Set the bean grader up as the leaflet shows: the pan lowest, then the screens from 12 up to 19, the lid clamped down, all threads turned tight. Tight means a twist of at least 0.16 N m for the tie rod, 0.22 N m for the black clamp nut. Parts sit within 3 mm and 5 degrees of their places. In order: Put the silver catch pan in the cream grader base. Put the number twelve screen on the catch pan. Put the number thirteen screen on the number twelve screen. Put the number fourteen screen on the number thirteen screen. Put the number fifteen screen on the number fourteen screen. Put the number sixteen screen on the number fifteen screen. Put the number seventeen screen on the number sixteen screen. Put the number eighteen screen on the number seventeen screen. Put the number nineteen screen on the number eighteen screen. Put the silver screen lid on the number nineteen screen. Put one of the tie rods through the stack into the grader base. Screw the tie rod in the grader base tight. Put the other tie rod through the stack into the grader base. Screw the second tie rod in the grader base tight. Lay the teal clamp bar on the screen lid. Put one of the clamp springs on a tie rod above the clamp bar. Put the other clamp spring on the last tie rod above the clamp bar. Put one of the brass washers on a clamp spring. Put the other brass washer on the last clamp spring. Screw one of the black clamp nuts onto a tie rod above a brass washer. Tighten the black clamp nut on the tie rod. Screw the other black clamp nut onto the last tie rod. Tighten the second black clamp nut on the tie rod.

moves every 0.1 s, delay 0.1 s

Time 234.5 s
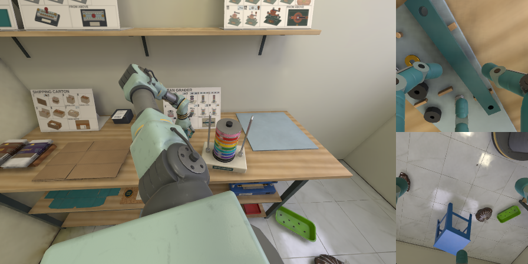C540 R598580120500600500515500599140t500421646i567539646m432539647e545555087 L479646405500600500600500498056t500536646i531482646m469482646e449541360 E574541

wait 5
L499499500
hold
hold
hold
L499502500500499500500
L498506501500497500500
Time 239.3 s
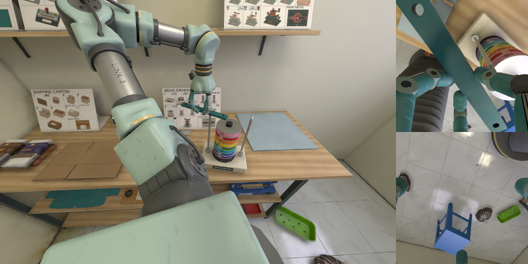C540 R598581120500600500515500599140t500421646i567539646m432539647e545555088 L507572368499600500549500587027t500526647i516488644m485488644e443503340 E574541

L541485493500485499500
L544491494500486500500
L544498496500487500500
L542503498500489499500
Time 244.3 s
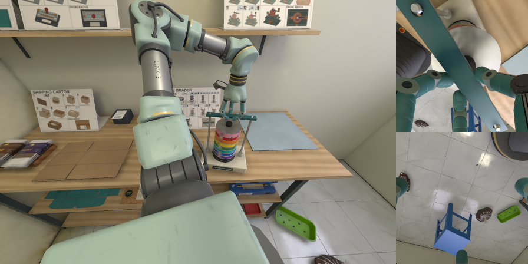C540 R598581120500600500515500599140t500421646i567539646m432539647e545556087 L537582369500600502517498598026t500526647i514488644m486488643e470505354 E574541

hold
hold
L499497499503500499500
L499497498507500499500
L499499496511500498500
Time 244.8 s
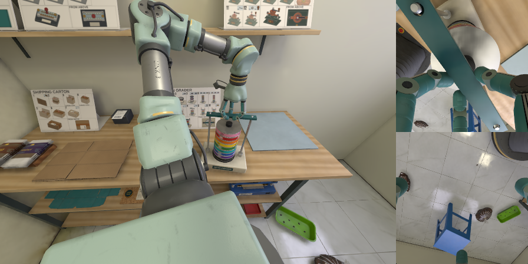C540 R598581120500600500515500599140t500421646i567539646m432539647e545556087 L537582369501600504517496598026t500526647i514488644m486488643e470504354 E574541

L499502495512500498500
L499503496509500498500
L498502498t500490496i498504498
hold
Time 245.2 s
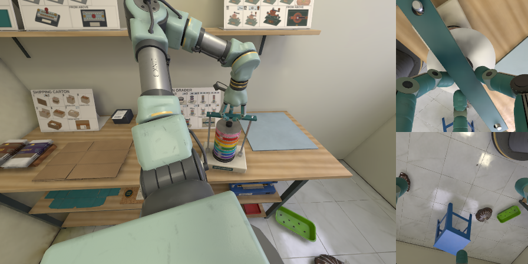C540 R598581120500600500515500599140t500421646i567539646m432539647e545556087 L537582369503598518517482597025t500526647i514489644m486489643e469502352 E574541

L497501499
L497501499
L496501499499500500500
L497501500496500501500
L498501502492500502500
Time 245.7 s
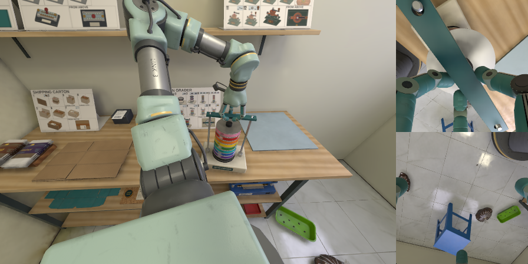C540 R598581120500600500515500599140t500421646i567539646m432539647e545556087 L537583369503598518517482597025t500526647i514489643m486489643e468502352 E574541

L499501503490500502500i500504500
L500501503490500502500
L500501502492500501500
L500500502494500501500
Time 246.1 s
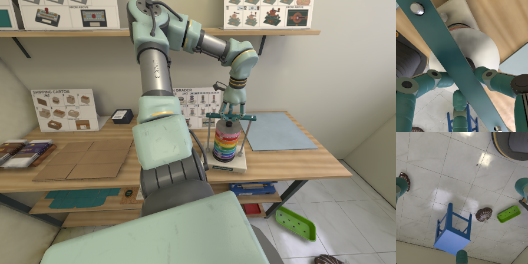C540 R598581120500600500515500599140t500421646i567539646m432539647e545556087 L537583369501600507517493598025t500526647i514488644m486488643e470504354 E574541

hold
L499498500
hold
hold
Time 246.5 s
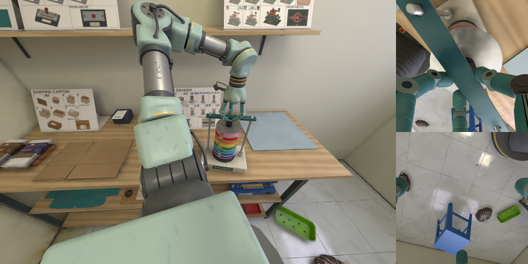C540 R598581120500600500515500599140t500421646i567539646m432539647e545556087 L537584369500600502518498598026t500526647i514488644m486488643e471505355 E574541

hold
L499497500
L499496500
L499495500
L498494500
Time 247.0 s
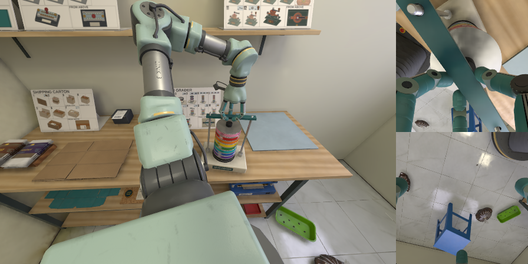C540 R598581120500600500515500599140t500421646i567539646m432539647e545556087 L537583369500600502517498598026t500526647i515488644m486488643e471505355 E574541

hold
Li498505498
hold
hold
L499495498504500499500
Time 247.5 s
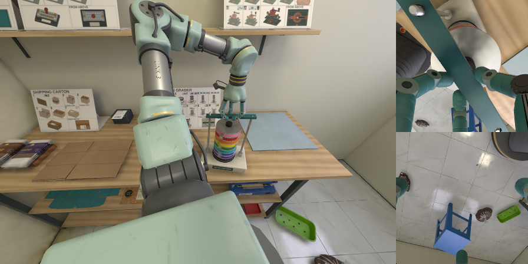C540 R598581120500600500515500599140t500421646i567539646m432539647e545556087 L537582369500600502517498598026t500526647i514488644m486488643e470505354 E574541

L499494496508500498500
L499496495511500498500
L500500494512500498500
L499502496509500498500
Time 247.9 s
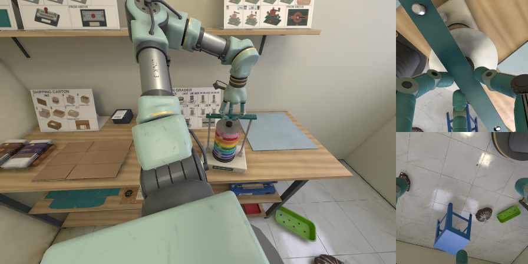C540 R598580120500600500515500599140t500421646i567539646m432539647e545556087 L537582369502599511517488598026t500526647i514488644m486488643e469503353 E574541

hold
L498501498
hold
L497501498
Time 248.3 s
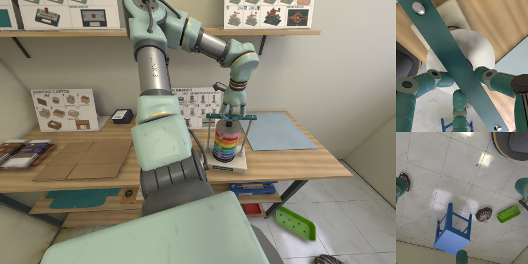C540 R598581120500600500515500599140t500421646i567539646m432539647e545556087 L537583369503598518517482597025t500526647i514489643m487489643e469502352 E574541

L497500499499500501500
L497500500496500501500
L498500501492500502500
L499500502490500502500
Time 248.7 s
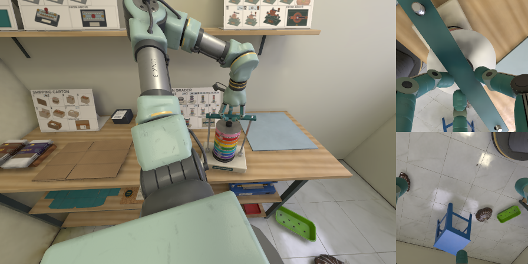C540 R598581120500600500515500599140t500421646i567539646m432539647e545556087 L537583369503599515517484597025t500526647i514489643m486489643e468502352 E574541

L500500502490500502500
L499500502492500501500
L499501502494500501500
hold
